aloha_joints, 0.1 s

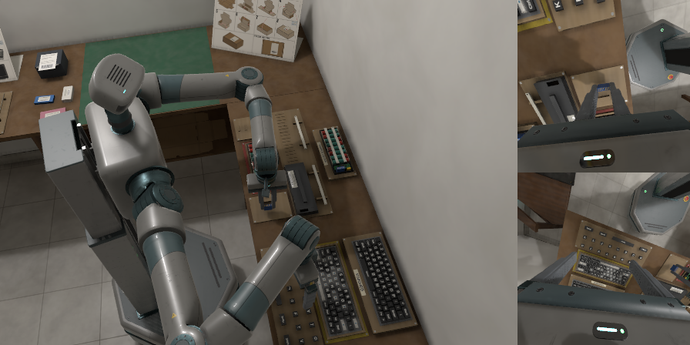R joints 44 100 -27 124 -74 100 -150, 356 -531 1049, 0 0 -100, 0 100 0, 128. L joints 82 -4 -93 104 -99 89 2, 425 -155 851, 0 0 -100, -96 27 0, 29. Torso joints 666. Base. Camera 120 -959 2191, 20 57 -80, 93 -37 -4
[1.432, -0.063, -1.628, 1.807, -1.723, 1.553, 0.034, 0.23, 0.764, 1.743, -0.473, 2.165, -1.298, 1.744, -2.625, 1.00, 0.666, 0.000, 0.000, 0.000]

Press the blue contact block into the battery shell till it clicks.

[1.454, 0.041, -1.610, 1.900, -1.700, 1.565, 0.043, 0.00, 0.764, 1.740, -0.470, 2.166, -1.299, 1.748, -2.622, 1.00, 0.666, 0.000, 0.000, 0.000]
